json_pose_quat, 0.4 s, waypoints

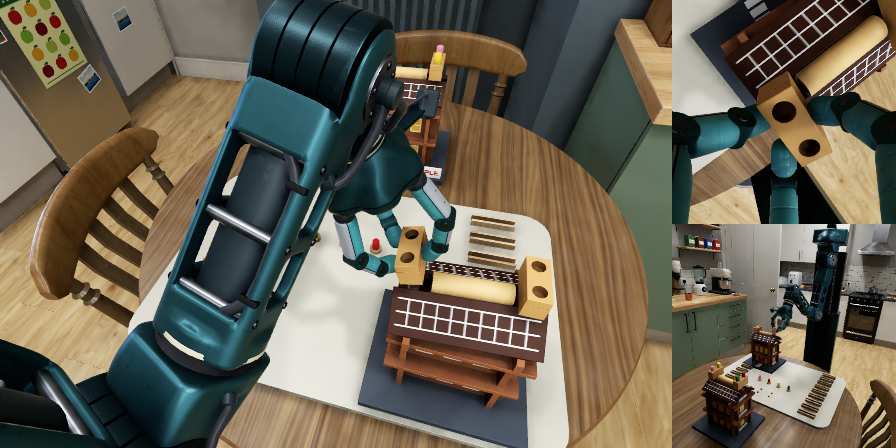R 365 -184 261, -2 -35 -94, -92 -36 15, 24, tips 0 -18 150, 23 13 153, -14 8 150. Base. Camera 100 -176 588, 66 15 -74, 17 -98 -5
{"arm": {"position": [0.365, -0.184, 0.261], "rotation": [0.152, 0.820, -0.545, 0.088], "gripper": 0.024, "thumb": [0.000, -0.018, 0.150], "index": [0.023, 0.013, 0.153], "middle": [-0.014, 0.008, 0.150]}, "base": [0.000, 0.000, 0.000]}

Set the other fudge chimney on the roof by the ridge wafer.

{"arm": {"position": [0.363, -0.192, 0.248], "rotation": [0.120, 0.825, -0.548, 0.071], "gripper": 0.009, "thumb": [0.000, -0.010, 0.146], "index": [0.001, 0.001, 0.142], "middle": [-0.001, 0.001, 0.142]}}
